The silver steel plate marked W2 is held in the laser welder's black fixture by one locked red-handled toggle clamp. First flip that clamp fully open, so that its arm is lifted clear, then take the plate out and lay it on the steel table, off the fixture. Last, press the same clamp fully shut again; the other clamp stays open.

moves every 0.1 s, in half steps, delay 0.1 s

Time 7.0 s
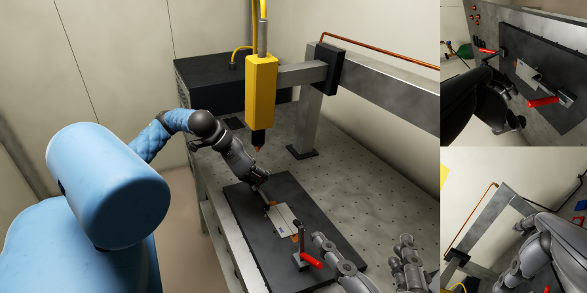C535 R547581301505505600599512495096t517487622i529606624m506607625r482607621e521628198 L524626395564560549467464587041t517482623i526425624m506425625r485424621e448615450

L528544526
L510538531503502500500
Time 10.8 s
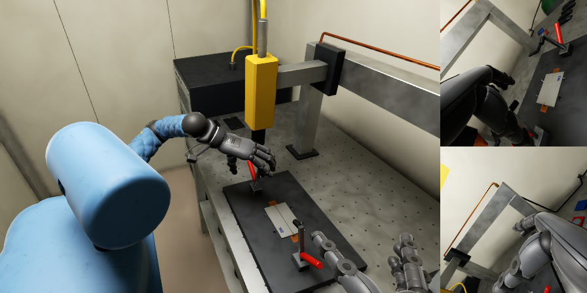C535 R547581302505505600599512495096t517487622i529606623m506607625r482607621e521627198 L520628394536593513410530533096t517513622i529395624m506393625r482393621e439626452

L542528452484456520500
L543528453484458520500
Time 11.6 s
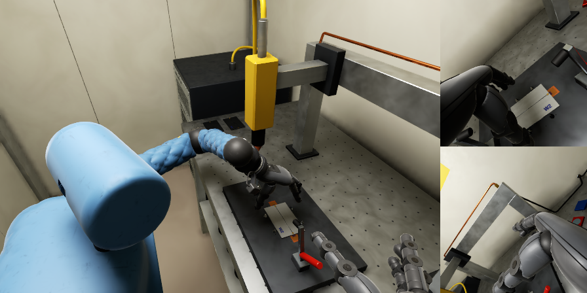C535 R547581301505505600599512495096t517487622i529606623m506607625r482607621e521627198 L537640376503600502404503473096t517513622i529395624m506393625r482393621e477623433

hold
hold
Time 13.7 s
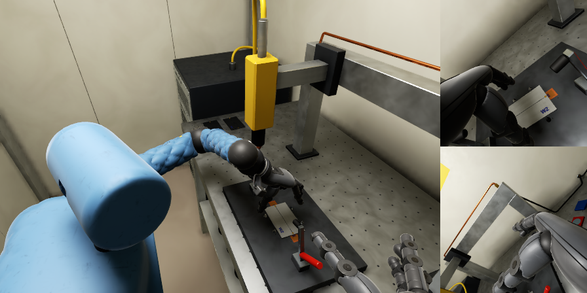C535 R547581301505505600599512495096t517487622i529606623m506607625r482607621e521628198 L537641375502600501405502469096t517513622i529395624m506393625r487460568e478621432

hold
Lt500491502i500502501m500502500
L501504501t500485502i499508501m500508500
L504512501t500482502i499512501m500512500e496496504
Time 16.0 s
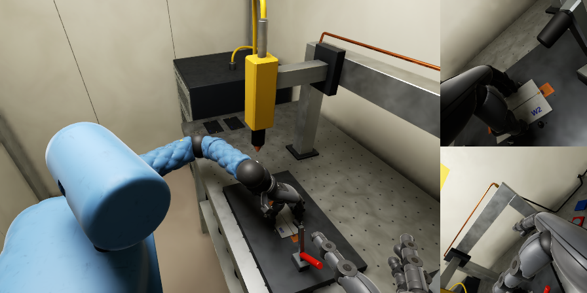C535 R547581301505505600599512495096t517487622i529606623m506607625r482607621e521628198 L542656376502600500405502469057t517488624i527417625m506414625r487460564e476627433

Lt503464491i499517498m500520495
L497498500r500500497
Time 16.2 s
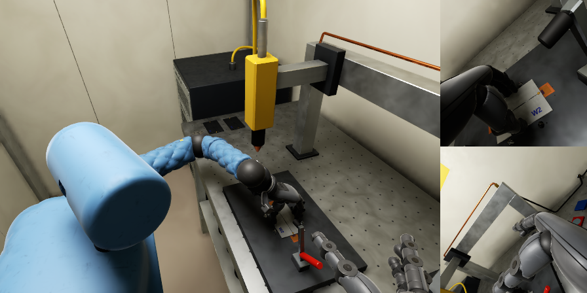C535 R547581301505505600599512495096t517487622i529606623m506607625r482607621e521628198 L542656376501600500405501469056t516488624i527417625m506414625r487460562e476627433

L497498500
Lr500500497
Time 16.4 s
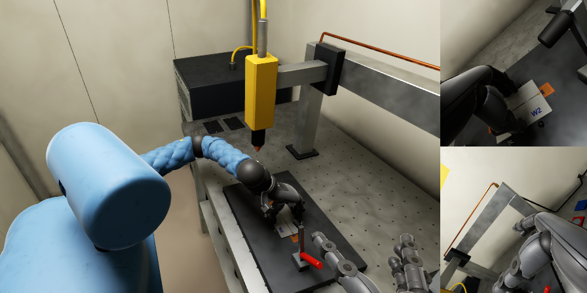C535 R547581301505505600599512495096t517487622i529606623m506607625r482607621e521628198 L542656376501600500405501469055t516487624i527417625m506414625r487460560e476627433

Lr500499498
hold
hold
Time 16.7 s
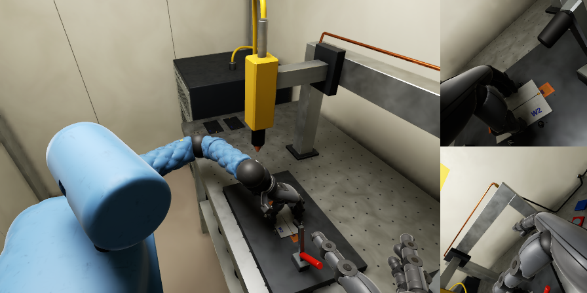C535 R547581301505505600599512495096t517487622i529606623m506607625r482607621e521628198 L542656376501600500405501469055t516487624i527417625m506414625r487459558e476627433

Lr500499499
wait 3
L497494500
L497490500
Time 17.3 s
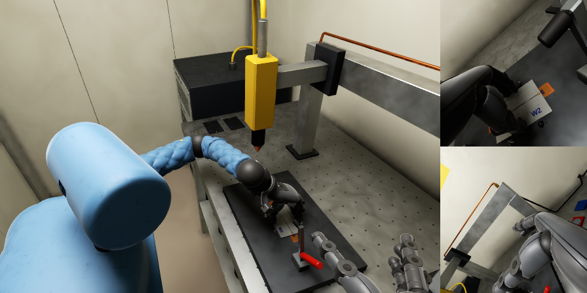C535 R547581301505505600599512495096t517487622i529606623m506607625r482607621e521627198 L542656376501600500405501469055t516487624i527417625m506414625r487458557e476627433

L497484500
L497480500
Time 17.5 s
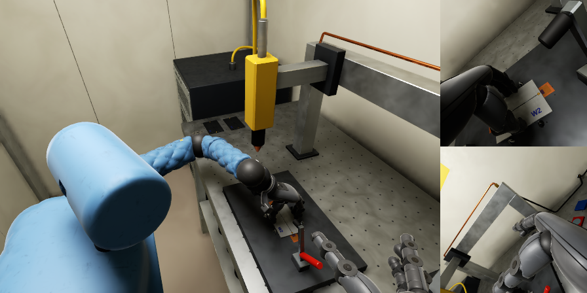C535 R547581301505505600599512495096t517487622i529606623m506607625r482607621e521628198 L542656376501600500405501469055t516487624i527417625m506414625r487458557e476627433

L497478500
L497474500
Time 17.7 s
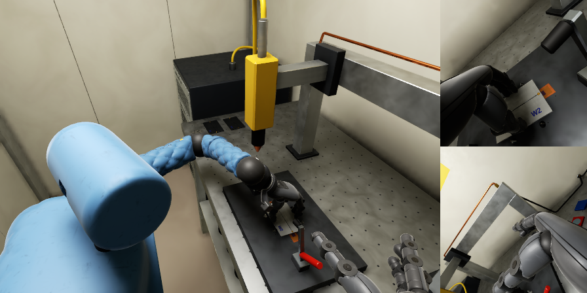C535 R547581301505505600599512495096t517487622i529606623m506607625r482607621e521627198 L542654376501600500405501469055t516487624i527417625m506414625r487458557e477626433

L497474500
L496476499
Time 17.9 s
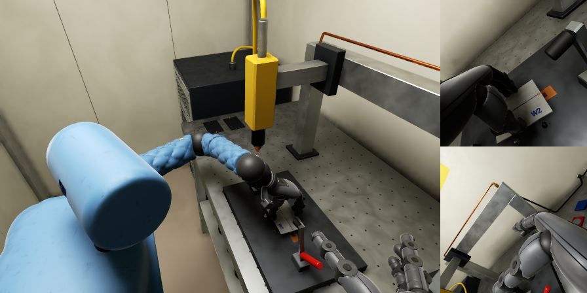C535 R547581301505505600599512495096t517487622i529606623m506607625r482607621e521627198 L542651376501600500405501468055t516487624i527417625m506414625r487458557e477625432

L486478501501506499500
L472480501501514499500
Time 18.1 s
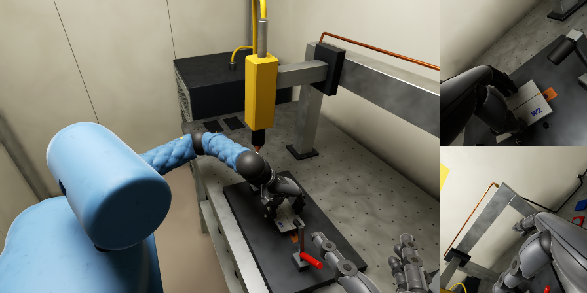C535 R547581301505505600599512495096t517487622i529606623m506607625r482607621e521627198 L541649376501600500405501469055t516487624i527417625m506414625r487458557e477624432

L454486506500522500500e464494530
L440492510501530501500e449496540
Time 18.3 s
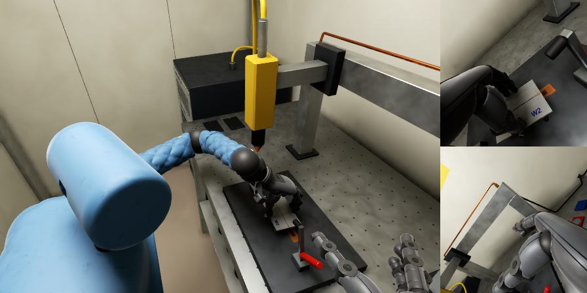C535 R547581301505505600599512495096t517487622i529606623m506607625r482607621e521627198 L538648376502600501403502475055t516487624i527417625m506414625r487458557e476623434

L427492512503534500500
L421494515503536500500
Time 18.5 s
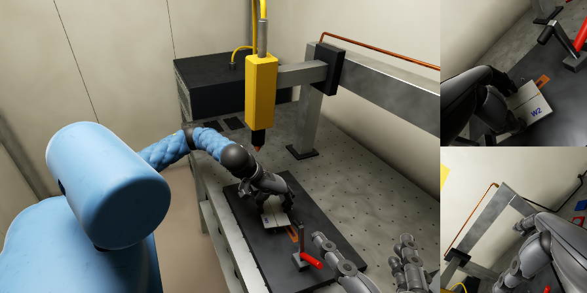C535 R547581301505505600599512495096t517487622i529606623m506607625r482607621e520627197 L531647377501600501401502487055t516487624i527417625m506414625r487458557e470622438

L422492523501538501500
L425492529501538501500
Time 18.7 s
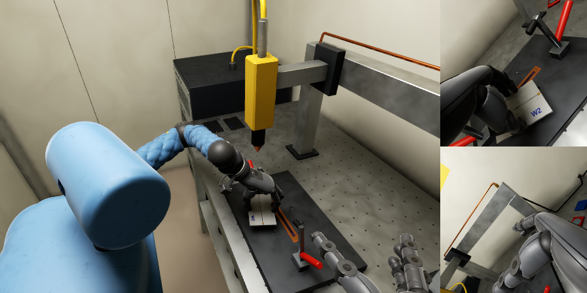C535 R547581301505505600599512495096t517487622i529606623m506607625r482607621e520627197 L523647379502600502400502501055t516487624i527417625m506414625r487458557e463623443

L429490538500538500500
L434490548500538500500
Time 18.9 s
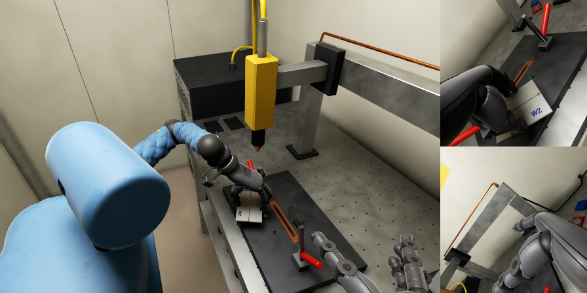C535 R547581301505505600599512495096t517487622i529606623m506607625r482607621e520627197 L515646382502600502401502516055t516487624i527417625m506414625r487458557e453623448

L442492558499538501500
L449494562500538503500
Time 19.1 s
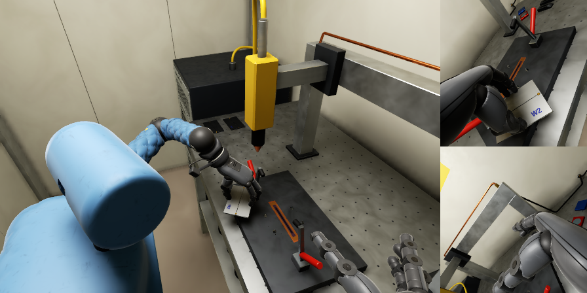C535 R547581302505505600599512495096t517487622i529606623m506607625r482607621e520627197 L508646388503600502405502530055t516487624i527418625m506414625r487458557e440622452

L459496568500538503500
L468498571500540500500
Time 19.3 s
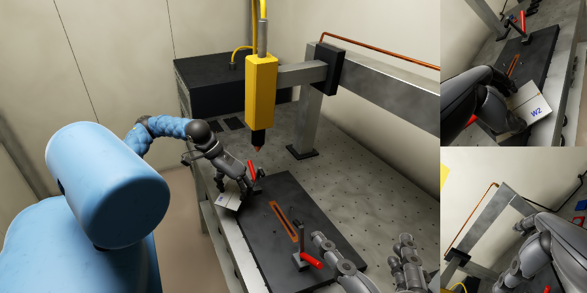C535 R547581302505505600599512495096t517487622i529606623m506607625r482607621e520627197 L503646395502600502410501543055t516487624i527417625m506414625r487458557e427621454

L478500575499538499500
L486502577500538500500
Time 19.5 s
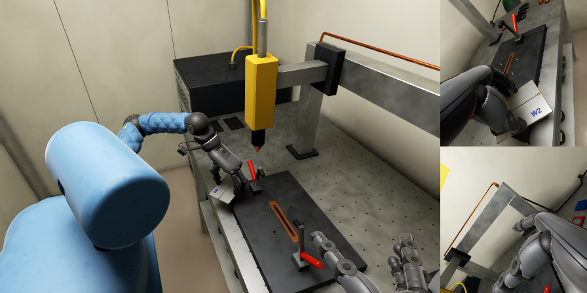C535 R547581302505505600599512495096t517487622i529606623m506607625r482607621e520627197 L500646403502600501417502556055t516487624i527418625m506414625r487458557e417619454

L493506578501540501500
L500512576501540501500
